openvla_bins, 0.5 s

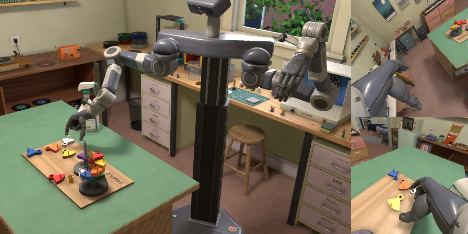R -470 84 1664, -26 97 2, -85 -24 46, 52, tips 15 1 124, 15 92 125, 6 43 74, -10 40 66, -22 39 60. L 390 -86 1279, -9 91 42, 63 -27 73, 96, tips 15 12 123, 21 -106 124, 4 -106 125, -13 -107 122, -28 -104 102. Base. Camera 885, 3 -91 -42

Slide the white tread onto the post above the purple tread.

121 124 144 127 195 160 137 128 128 128 128 128 128 128 128 128 128 128 128 128 128 128 128 128 128 128 128 128 255 128 128 128 128 128 128 128 128 128 128 128 128 128 128 128 128 128 128
